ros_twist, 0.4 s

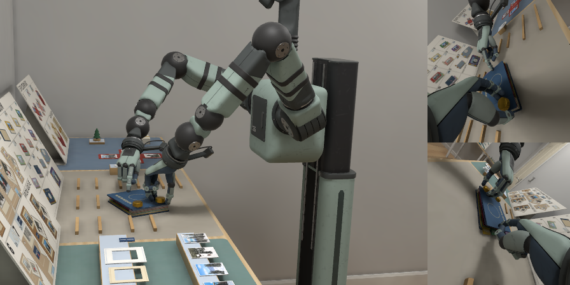R 521 74 16, 7 19 -98, 34 92 21, 0, tips 28 66 79, 24 92 102, 5 34 54, -8 31 49. L 456 238 35, 0 -1 -100, -67 74 -1, 34, tips 13 -16 105, 20 -62 106, 5 -62 105, -9 -34 55. Base. Camera 655 1667 469, -22 -96 -19, -97 22 3

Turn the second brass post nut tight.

right_twist: {linear: {x: 0.000, y: 0.000, z: 0.000}, angular: {x: 0.00, y: 0.00, z: 0.00}}
right_gripper: {position: 0.000}
right_thumb: {thumb_x: 0.000, thumb_y: 0.000, thumb_z: 0.000}
right_index: {index_x: 0.000, index_y: 0.000, index_z: 0.000}
right_middle: {middle_x: 0.000, middle_y: 0.000, middle_z: 0.000}
right_ring: {ring_x: 0.000, ring_y: 0.000, ring_z: 0.000}
left_twist: {linear: {x: -0.001, y: 0.000, z: -0.001}, angular: {x: -0.01, y: 0.01, z: 1.93}}
left_gripper: {position: 0.034}
left_thumb: {thumb_x: 0.000, thumb_y: 0.000, thumb_z: 0.000}
left_index: {index_x: 0.000, index_y: 0.000, index_z: 0.000}
left_middle: {middle_x: 0.000, middle_y: 0.000, middle_z: 0.000}
left_ring: {ring_x: 0.000, ring_y: 0.000, ring_z: 0.000}
cmd_vel: {linear: {x: 0.000, y: 0.000}, angular: {z: 0.000}}
